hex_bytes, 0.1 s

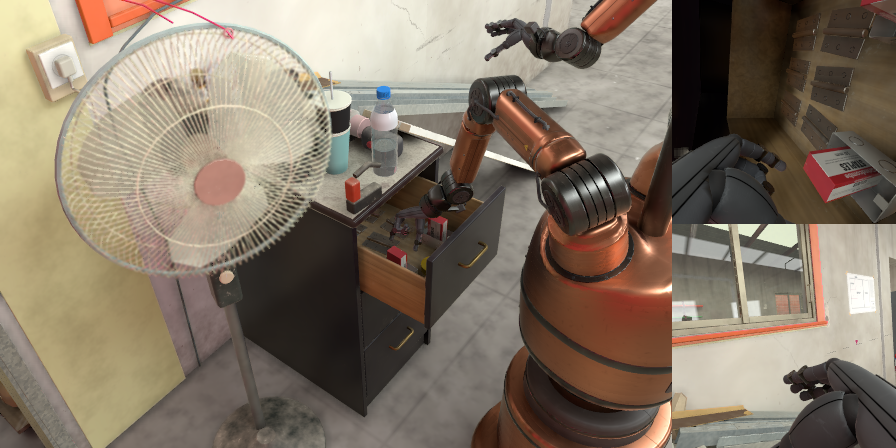R 308 625 1358, -84 45 29, 17 -29 94, 81, tips 13 -10 103, 18 89 104, 3 90 105, -11 90 102. L 105 1113 1238, -30 86 -42, 76 -5 -64, 43, tips 12 -1 105, 12 -77 106, 5 -36 60, -8 -34 53. Camera 1245, -4 64 76, 100 7 0

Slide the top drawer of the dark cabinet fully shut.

8008008008008008000008008008008008008008008008008008008008018077FC80080080077080080080080080080080080080080080780F
